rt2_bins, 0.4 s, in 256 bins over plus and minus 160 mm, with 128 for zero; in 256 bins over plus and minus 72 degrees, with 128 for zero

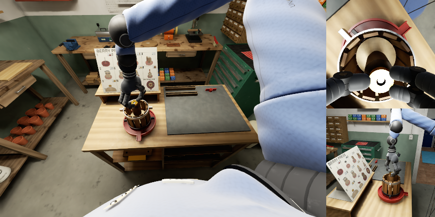R 585 69 1078, -5 8 -100, -64 76 9, 26, tips 0 -26 158, 15 21 160, -15 24 161. Base. Head -10 50. Camera 133 -17 1545, 63 -11 -77, -18 -98 0

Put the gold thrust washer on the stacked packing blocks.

0 128 128 121 128 128 128 236 128 128 128 128 128 128 128 128 128 128 128 128 128 128
